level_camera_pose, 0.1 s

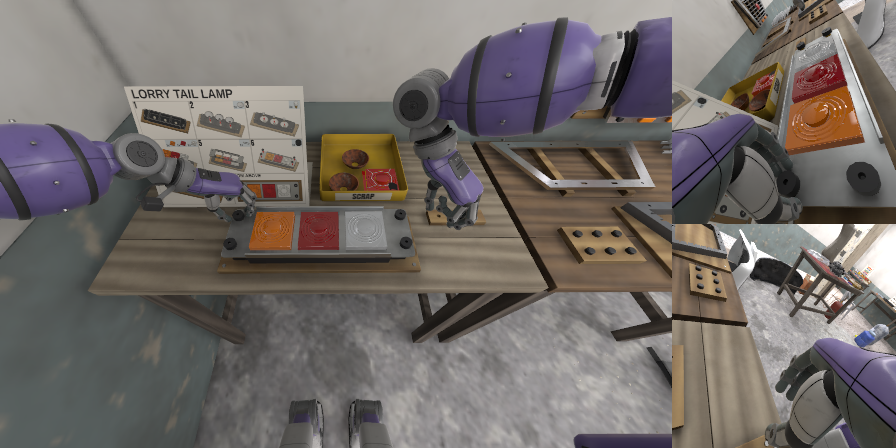R 213 376 298, 0 100 0, 72 0 -69, 36, tips 15 21 124, 24 72 125, 6 72 126, -10 41 66. L -238 457 357, 0 100 0, -89 0 -46, 32, tips 15 -23 124, 23 -71 125, 6 -71 126, -10 -40 66. Base. Head 0 54. Camera 514, 0 81 58, 100 0 0
R553594325500600500572500431036t500500500i500500500m500500500r500500500 L440614339500600500411500454032t500500500i500500500m500500500r500500500 B500500500 E500500

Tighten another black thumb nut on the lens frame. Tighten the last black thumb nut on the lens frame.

R556593325500600500590500457037i500501501m500501500r500500499 L440614339500600500411500455032 E500499
